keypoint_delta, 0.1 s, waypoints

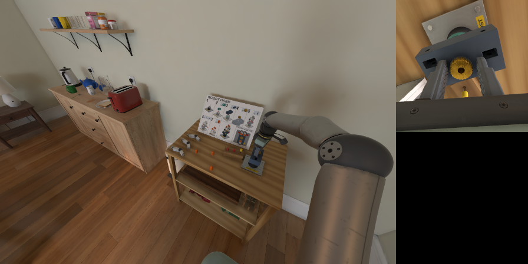R 345 563 517, 0 100 0, -71 0 -70, 38. Base. Camera 1485, 0 63 78, 100 0 0

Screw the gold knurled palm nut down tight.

R501499500477500514523500486 B500500500
